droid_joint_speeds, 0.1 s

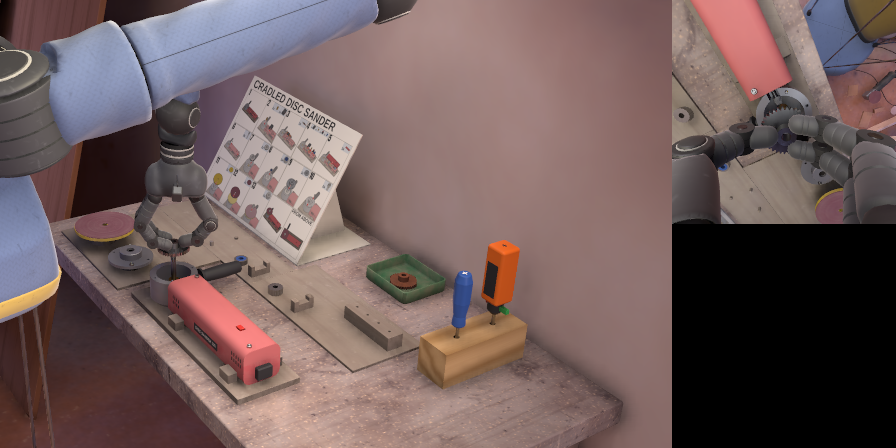R joints 104 15 -118 128 -60 -2 57, 509 19 119, -3 3 -100, -77 64 4, 10, tips 0 -18 158, 15 14 160, -15 15 160. Torso joints 780. Base. Camera -509 -1360 1026, 65 62 -45, 70 -71 5

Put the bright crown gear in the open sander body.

[-0.03, 0.01, -0.02, -0.01, 0.01, -0.04, -0.02, 1.00, 0.000, 0.000, 0.000, 0.000, 0.000, 0.000, 0.000, 0.000, 0.000, 0.000, 0.000, 0.000, 0.00]
